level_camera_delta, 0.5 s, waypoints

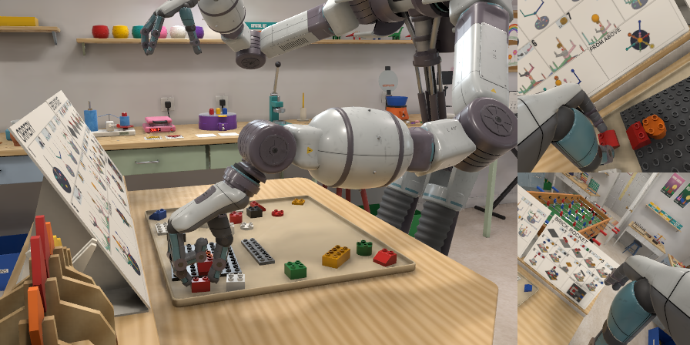R -247 -38 1478, 0 100 0, -90 0 -43, 119, tips 21 -14 152, 30 130 154, 6 130 155. L -106 357 792, 0 100 0, 96 0 29, 13, tips 21 -33 153, 23 -79 154, 9 -54 85. Camera 390, 0 22 98, 100 1 0

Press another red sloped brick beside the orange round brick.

R500500500500500500500t500500500i500500500m500500500 L500488501500502500487t502477493i503521493m500500495
